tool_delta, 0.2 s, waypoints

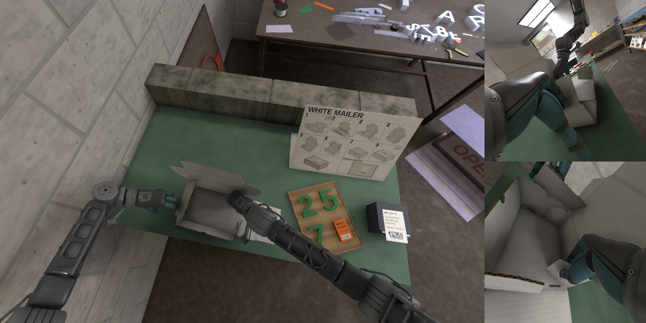R -21 836 185, 2 98 19, -75 -11 66, 0, tips 15 41 123, 17 52 126, 7 45 63, -10 43 55. L -267 786 162, 42 91 -1, -91 42 -8, 75, tips 23 32 114, 20 -57 125, 4 -60 126, -10 -40 66. Base. Head -5 66. Camera 1738, 0 91 41, 100 0 0

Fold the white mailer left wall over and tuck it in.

R503492516502501499500t506534481i508464477m500500500r500500500 L503498498504489467505t500500500i499489502m500500500r500500499 B500500500
